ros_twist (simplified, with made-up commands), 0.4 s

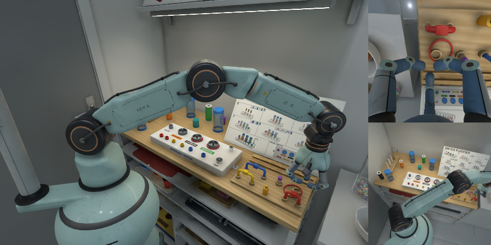R -147 -666 61, 1 -1 -100, 97 23 0, 18, tips 0 -17 133, 14 8 133, -14 9 132. Base. Camera -599 -226 591, 87 -9 -48, -13 -99 -5

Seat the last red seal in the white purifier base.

twist: {linear: {x: 0.002, y: 0.001, z: -0.030}, angular: {x: 0.11, y: 0.00, z: 0.00}}
gripper: {position: 0.018}
thumb: {thumb_x: 0.000, thumb_y: 0.000, thumb_z: 0.000}
index: {index_x: 0.000, index_y: 0.000, index_z: 0.000}
middle: {middle_x: 0.000, middle_y: 0.000, middle_z: 0.000}
cmd_vel: {linear: {x: 0.000, y: 0.000}, angular: {z: 0.000}}
